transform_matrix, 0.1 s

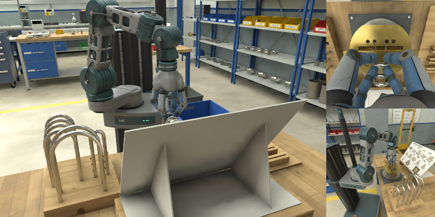R 394 198 199, 0 0 -100, 41 91 0, 22, tips 0 -21 157, 21 0 157, 0 20 158, -21 0 157. Base. Camera 1240 204 561, -93 -3 -37, -2 100 -2
matrix: -0.914 0.405 0.002 0.394 0.405 0.914 0.003 0.198 0.000 0.004 -1.000 0.199; gripper: 0.022; thumb: 0.000 -0.021 0.157; index: 0.021 0.000 0.157; middle: 0.000 0.020 0.158; ring: -0.021 0.000 0.157
base: 0.000 0.000 0.000

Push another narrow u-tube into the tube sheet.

gripper: 0.026; thumb: 0.000 -0.022 0.157; middle: 0.000 0.023 0.158; ring: -0.022 0.000 0.157
